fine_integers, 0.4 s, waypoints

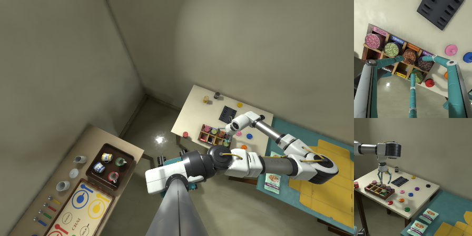R 186 -450 103, 0 0 -100, -65 -76 0, 62, tips 0 -37 200, 32 19 199, -32 18 200. Base. Camera 29 -25 1142, 35 -9 -93, -25 -97 -1
18641,-44986,10290,-29401,10965,-32,6153,0,-3696,19977,3203,1906,19937,-3240,1844,19968,0,0,0

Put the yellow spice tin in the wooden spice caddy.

35626,-44534,10223,-29408,10974,-63,6157,0,-3690,19981,3240,1915,19942,-3277,1873,19944,12,-16,1
